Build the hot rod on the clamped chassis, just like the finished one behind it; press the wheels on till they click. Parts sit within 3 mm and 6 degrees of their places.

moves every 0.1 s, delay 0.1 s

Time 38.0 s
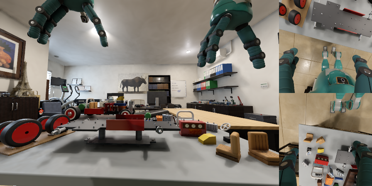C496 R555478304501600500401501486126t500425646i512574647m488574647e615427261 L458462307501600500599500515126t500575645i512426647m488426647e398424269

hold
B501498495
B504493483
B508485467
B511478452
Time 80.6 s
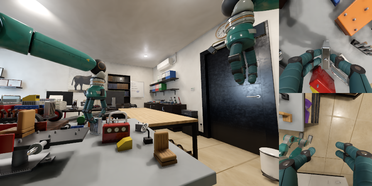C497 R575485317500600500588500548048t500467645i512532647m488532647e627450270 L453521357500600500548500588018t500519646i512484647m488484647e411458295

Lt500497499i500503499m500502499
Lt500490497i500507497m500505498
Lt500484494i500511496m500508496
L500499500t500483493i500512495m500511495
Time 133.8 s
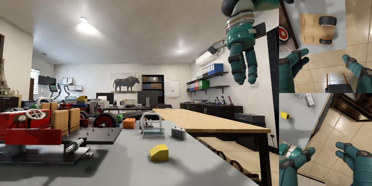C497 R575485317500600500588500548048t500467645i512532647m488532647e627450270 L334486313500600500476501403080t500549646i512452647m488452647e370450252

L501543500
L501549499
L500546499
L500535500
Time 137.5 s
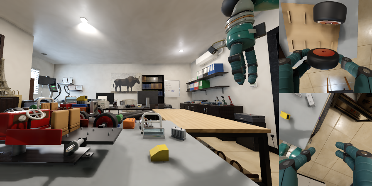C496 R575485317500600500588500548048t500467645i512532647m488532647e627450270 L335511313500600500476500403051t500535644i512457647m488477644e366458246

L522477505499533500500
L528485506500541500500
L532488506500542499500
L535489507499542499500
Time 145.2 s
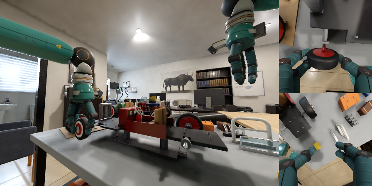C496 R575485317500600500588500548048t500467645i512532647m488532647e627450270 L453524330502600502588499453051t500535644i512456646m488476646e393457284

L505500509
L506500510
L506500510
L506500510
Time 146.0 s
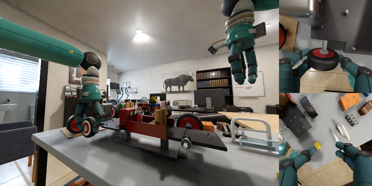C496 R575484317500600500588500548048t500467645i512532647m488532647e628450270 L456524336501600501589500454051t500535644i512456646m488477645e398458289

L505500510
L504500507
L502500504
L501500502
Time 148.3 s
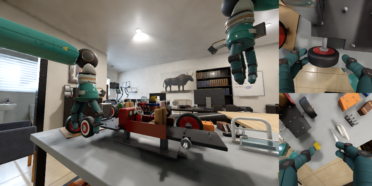C497 R575485317500600500588500548048t500467645i512532647m488532647e627450270 L455522334502600503589499454080t500548645i512450646m488453646e395457286

L499465501e502482496
L495458504500496500500e503478495
L490461509500488500500
L484469516499477500500t500508500i500492500m500492500
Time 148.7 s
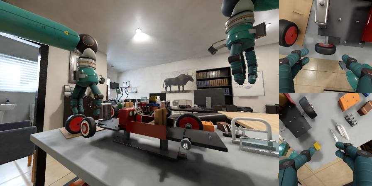C496 R575485317500600500588500548048t500467645i512532647m488532647e627450270 L453507335502600503591499458078t500548645i512452646m488453646e396451284

L478477523499465501500
L474483526499459501500m500493500
L472486528499456500500
L472489528499456500500
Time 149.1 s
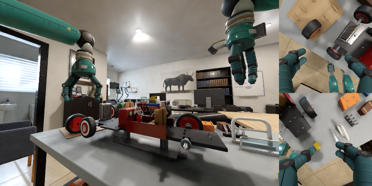C497 R575485317500600500588500548048t500467645i512532647m488532647e627450270 L443497345500600502599499511093t500556645i512445647m488445647e398447284

L473492527499456500500e514496507
L477499524500461500500
L481508519500471501500
L487520512500482500500
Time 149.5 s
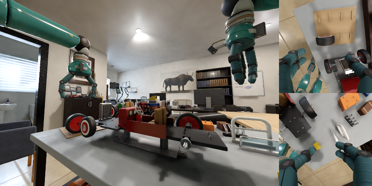C497 R575485317500600500588500548048t500467645i512532647m488532647e627450270 L433495356501600500575500566094t500556645i512445646m488445647e404446287

L493531507
L497533503
L500525501
L500514500
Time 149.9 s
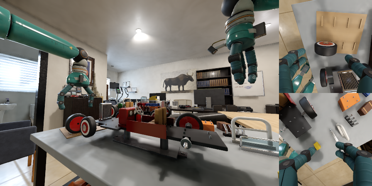C497 R575485317500600500588500548048t500467645i512532647m488532647e627450270 L430507359501600500567500574094t500556645i512445646m488445647e403451289

hold
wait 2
L501500500
hold
hold
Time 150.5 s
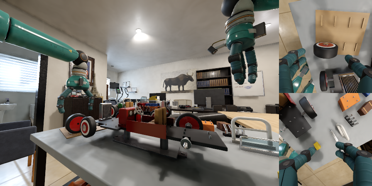C496 R575485317500600500588500548048t500467645i512532647m488532647e627450270 L430510359501600500568499574094t500556645i512445646m488445647e403453289

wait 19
L500504500
L500509500
L500517500500500501500
L500523500
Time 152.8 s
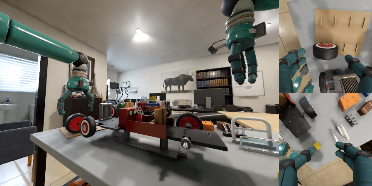C496 R575485317500600500588500548048t500467645i512532647m488532647e627450270 L430512359501600500568499574094t500556645i512445646m488445647e402454290

L500526500
L500525500
L500519500
L500511500
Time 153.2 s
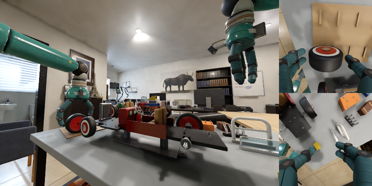C497 R575485317500600500588500548048t500467645i512532647m488532647e627450270 L430523359500600500568500574094t500556645i512445646m488445647e402459290

L500505500
Lt500491500i500505500m500504500
Lt500490500m500505500
Lt500493500i500505500m500505500
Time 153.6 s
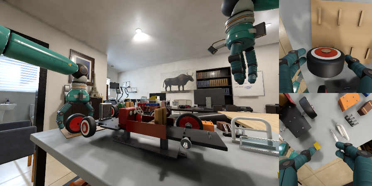C496 R575485317500600500588500548048t500467645i512532647m488532647e627450270 L430525359500600500568500574088t500552645i512447646m488446647e401460291

L500500500t500499500i500505500m500505500
Lt500506500i500505500m500505500
Li500505500m500505500
Li500506500m500505500
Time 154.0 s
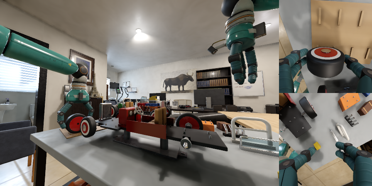C496 R575485317500600500588500548048t500467645i512532647m488532647e627450270 L430525359500600500568500574082t500551645i512452646m488452646e401460291

Li500505500m500505500
Li500505500m500505500
Lt500497500i500501500m500501500
Lt500481500i500511500m500511500
Lt500466496i500522497m500522497
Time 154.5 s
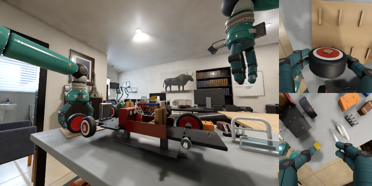C496 R575485317500600500588500548048t500467645i512532647m488532647e627450270 L430525359500600500568500574080t500554645i512456646m488456646e401460291

L500499500t500457491i500532494m500532494
L500493500
L500485500t500458491i500534493m500534493
L500472501
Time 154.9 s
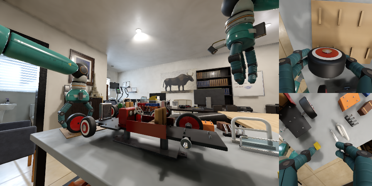C497 R575485317500600500588500548048t500467645i512532647m488532647e627450270 L430524359500600500568500574076t500549645i512456646m488456647e401460290

L500461500
L500454500e506477496
L501452499
L507453495500498500500
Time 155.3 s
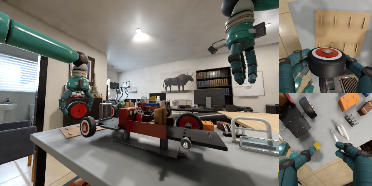C497 R575485317500600500588500548048t500467645i512532647m488532647e627450270 L430509359500600500568500574075t500549645i512456646m488456647e403452289

L515459489500494500500
L528473478500484500500
L542488468500474500500
L548497464500470500500
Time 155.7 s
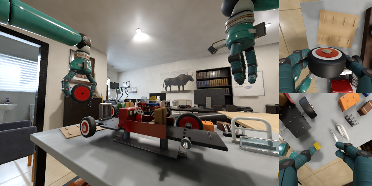C497 R575485317500600500588500548048t500467645i512532647m488532647e627450270 L437492354500600501558500581075t500549645i512456646m488456647e405444287

L549501463500470499500e503484494
L549503462500471499500
L550503462499471499500
L551503462499471499500
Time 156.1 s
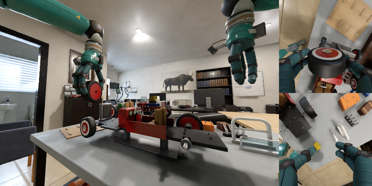C497 R575485317500600500588500548048t500467645i512532647m488532647e627450270 L458492337500600501518499598075t500549645i512456646m488456647e405437284

L550503463500471500500
L550503462500471500500
L549503462499471499500e529481500
L549502462499471499500
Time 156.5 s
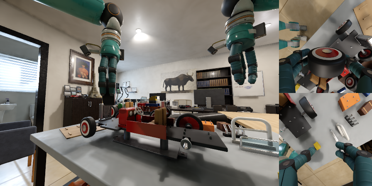C497 R575485317500600500588500548048t500467645i512532647m488532647e627450270 L480493320499600501474499597075t500549645i512456646m488456647e415431285

L549502463500471499500e534488502
L550503462500471499500e536494504
L548503464500471499500e536499506
L542507467500472499500e536499504
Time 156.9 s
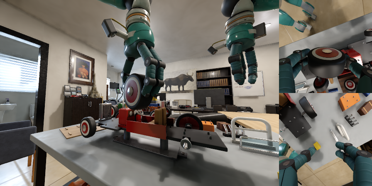C496 R575485317500600500588500548048t500467645i512532647m488532647e627450270 L501494303499600500436500577075t500549645i512456646m488456647e430424285

L534514474499476499500
L523521482499485499500
L513526490
L505528496
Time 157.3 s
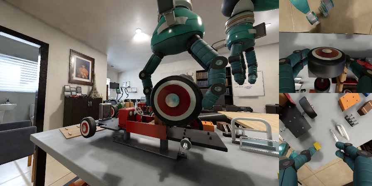C496 R575485317500600500588500548048t500467645i512532647m488532647e627450270 L516501291500600500414500551075t500549645i512456646m488456647e444424286

L501530499500500500500
L500531500
L500530500
L500523500
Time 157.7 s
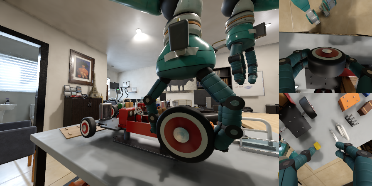C497 R575485317500600500588500548048t500467645i512532647m488532647e627450270 L518514290500600500414500550075t500549645i512456646m488456647e448429289

L500516500
L500509500
hold
hold
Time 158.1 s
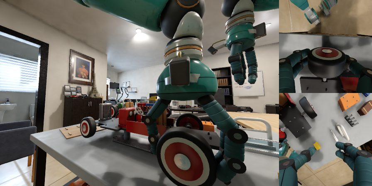C497 R575485317500600500588500548048t500467645i512532647m488532647e627450270 L518522290500600500414500550075t500549645i512456646m488456647e450433291

hold
L502499503
L504499505501499500500
L505500507
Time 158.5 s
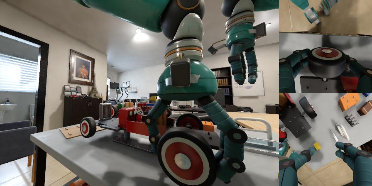C496 R575485317500600500588500548048t500467645i512532647m488532647e627450270 L518522291500600500413500550075t500549645i512457646m488456647e450433291

L505500508
L505500509
L506500510
L506500510
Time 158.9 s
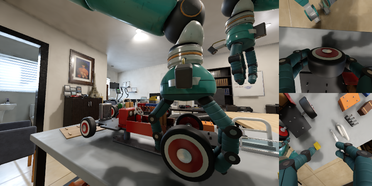C497 R575485317500600500588500548048t500467645i512532647m488532647e627450270 L521522294500600500413500550075t500549645i512457646m488456647e452434292

L506500510
L507499512
L508499515t500457490i500533493m500533493
L508499515
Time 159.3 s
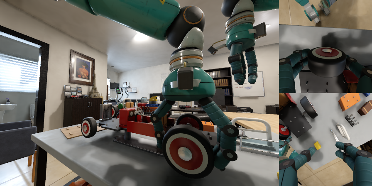C496 R575485317501600500588500548048t500467645i512532647m488532647e628450270 L522522296499600499413499550075t500549645i512457646m488457646e454436293

hold
L506499511
L504499508
L502499505
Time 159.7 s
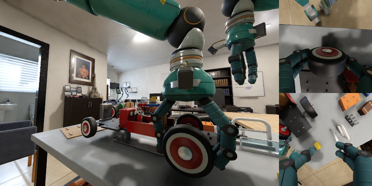C496 R575485317500600500588500548048t500467645i512532647m488532647e628450270 L522522296499600499413499550075t500549645i512457646m488457646e454436293

L501499502
L500499500
L499499498
hold
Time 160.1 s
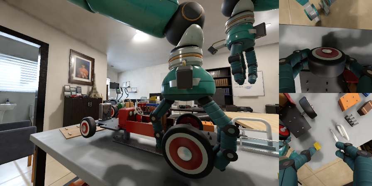C497 R575485317500600500588500548048t500467645i512532647m488532647e627450270 L521522295500600500413500550075t500549645i512457646m488456646e453435292

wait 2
L499500498t500478498i500517498m500517498
Lt500501500i500501500m500501500
Lt500501500i500499500m500499500
Lt500502500i500498500m500498500
Lt500503500i500497500m500497500
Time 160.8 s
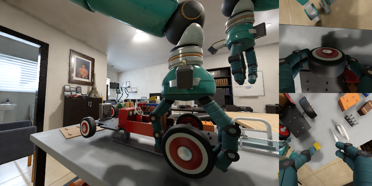C497 R575485317500600500588500548048t500467645i512532647m488532647e627450269 L521522295500600501413500550080t500552645i512455646m488455647e452435292

Lt500506500i500491500m500491500
Lt500506500i500491500
Lt500502500i500494500
hold
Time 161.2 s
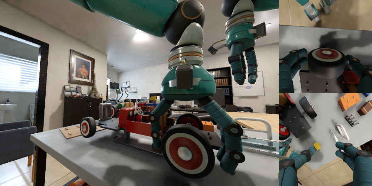C496 R575485317500600500588500548048t500467645i512532647m488532647e627450270 L521522295500600500413500550093t500557645i512447647m488447647e452435292

Lt500498500
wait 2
L500496500
L500490500
R501502501500499500500 L499480500
R504506503500497500500 L496468500
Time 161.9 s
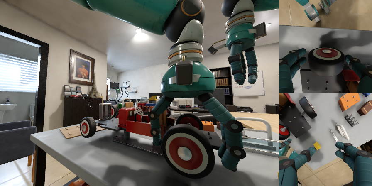C497 R575485317500600500588500548048t500467645i512532647m488532647e627450270 L521520295500600501413500550093t500555645i512446647m488446647e452434291

R510512507500493500500t500508500i500492500m500492500 L487464500500508500500
R516520512500488500500t500503500i500498500m500498500 L475471499499523501500
R521528518500483500500t500515496i500489497m500489497 L464480498499534501500t500491501i500508500m500509500
R527534522500479500500t500505500i500495500m500495500 L456487498500540500500t500488501i500512500m500512500
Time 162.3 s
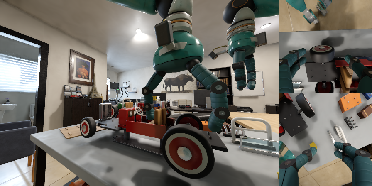C496 R579490320500600499582500557040t500471645i512528647m488528647e628451268 L515506295500600500422500563093t500555645i512446647m488446647e443429289

R527534521501479500500 L452491498500542500500i500512500m500512500
R524531518501482500500t500501502i500498502m500498502 L451492498500543501500t500494500i500512500m500512500
R518523514501486500500t500503500i500498500m500498500 L451491498500543501500t500496500i500512500m500512500e451509489
R512515509501490500500t500517494i500487496m500487496 L451491498499543501500t500496500i500512500m500512500e451509485
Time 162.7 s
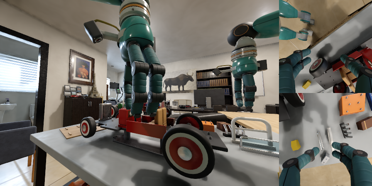C497 R591505328500600499562500578029t500477645i512523647m488523647e630453266 L495501294500600501474499597068t500544646i512459647m488459647e421432288

R506508505500495499500t500501500i500499500m500499500 L451491498499543501500t500494500i500505500m500505500e453511482
R502503502500498499500i500501501m500501501 L451491498500542501500t500489500i500505500m500505500
Rt500492503i500504502m500504502 L451491498500543501500t500492500i500501500m500501500
L452491498500543501500t500492498i500509498m500509498
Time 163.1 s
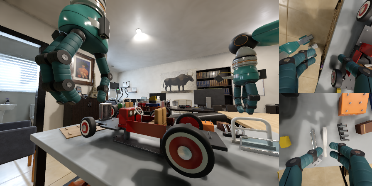C497 R594509331501600500554500584019t500483644i512519646m488519646e630453266 L473497293500600500538500593052t500537646i512468647m488468647e399437280

L451491498500543500500t500497500i500503500m500503500
L451491498500543501500t500490498i500507499m500507499e464511465
L451491498500543501500t500478494i500514497m500514497e470509464
L451491497499544501500t500500501i500498500m500498500e472509462
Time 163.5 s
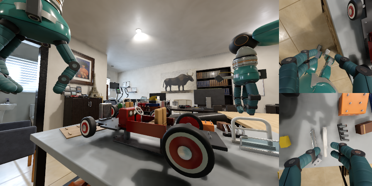C497 R594509331501600500554500584024t500479646i512520647m488520647e630453266 L451493293501600501586499551038t500529645i512474646m488474646e381443266

L451491497499543501500t500507502i500494501m500494501
L451491498500543501500
L451491499500543500500i500496501m500496501
L451491498500544500500
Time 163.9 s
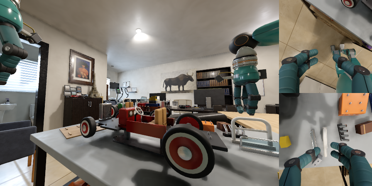C496 R594509331501600500554500584024t500479646i512520647m488520647e630453266 L429489292500600500599500489037t500527645i512473646m488473646e370448249

L454492498500541501500
L459493498500536501500
L469494499500528501500
L480496499500519501500
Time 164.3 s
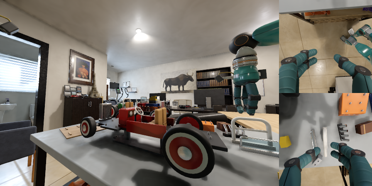C496 R594509331501600500554500584024t500479646i512520647m488520647e630453266 L409485291501600500575499434039t500529645i512472647m488472646e365450235

L489498500500511500500
L496499500500504500500
hold
hold
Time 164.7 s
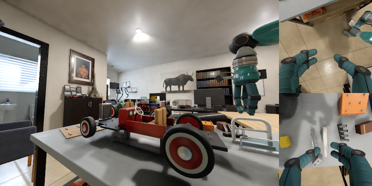C496 R594509331501600500554500584024t500479646i512520647m488520647e630453266 L403484291501600500562500421039t500529645i512472647m488472646e365450232

hold
R500502500
R500506499499501500500
R500511499
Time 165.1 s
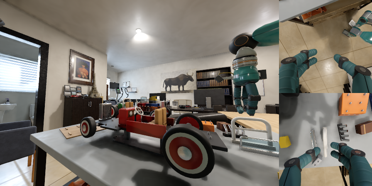C496 R594510331501600500554500584024t500479646i512520647m488520647e630453266 L403484291500600500562500421039t500529645i512472647m488472646e365450232

R500514500
R500512500
R500508499
hold
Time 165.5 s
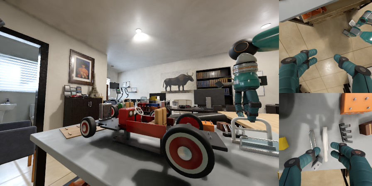C497 R594515330501600499555501584024t500479646i512520647m488520647e630454266 L403484291500600500562500421039t500529645i512472647m488472646e365450232

R501501500t500504500i500496500m500496500
Rt500505500i500495500m500495500
Rt500505500i500495500m500495500
Rt500505500i500495500m500495500
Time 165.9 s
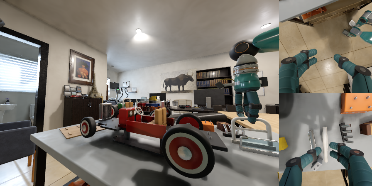C497 R594516330501600499555500584017t500483646i512516647m488516647e630454266 L403484291500600500562500421039t500529645i512472647m488472646e365450232

Rt500505500i500495500m500495500
Rt500505500i500495500m500495500
Rt500505500i500494500m500494500
Rt500501499i500499499m500499499
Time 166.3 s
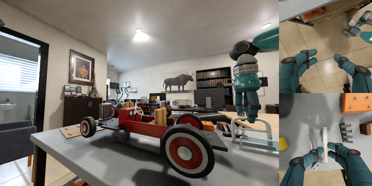C496 R594515330501600499555500584007t500487646i512512647m488512647e630454266 L403484291500600500562500421039t500529645i512472647m488472646e365450232

Rt500506497i500495498m500495498
Rt500512494i500491496m500491496
R499499500t500516493i500489495m500488495
R499493500t500515493i500489495
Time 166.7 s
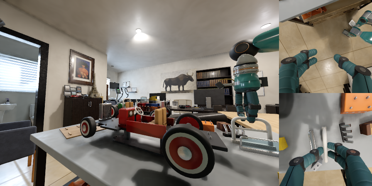C497 R594515330501600499555500584005t500488645i512511647m488511647e630454266 L403484291500600500562500421039t500529645i512472647m488472646e365450232

R500485500
R500472500i500489495
R497461500500499500500
R486458499500492500500
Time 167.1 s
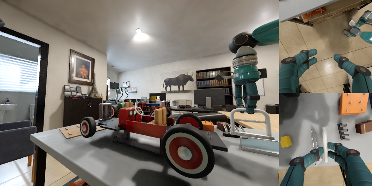C497 R594506330501600499555500584004t500489645i512510646m488511647e630453266 L403484291500600500562500421039t500529645i512472647m488472646e365450232

R474462497499483500500
R458471495499473500500
R446479493500464500500e483494529
R440484492500461500500e478493533
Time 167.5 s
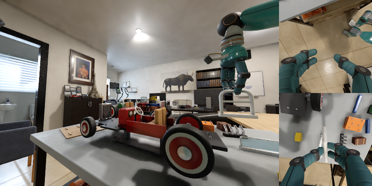C497 R580491329501600499526501597004t500489645i512510646m488511647e626452273 L403484291500600500562500421039t500529645i512472647m488472646e364450232

R439485492500460500500e473493536
R439486492500460500500
R440485492500461500500
R440485492500461501500
